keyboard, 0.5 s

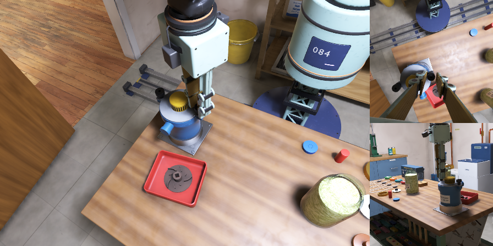R -16 496 388, 0 100 0, 54 0 -84, 33. Camera 1481, -9 83 55, 99 11 0

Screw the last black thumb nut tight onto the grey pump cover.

> q44 x1
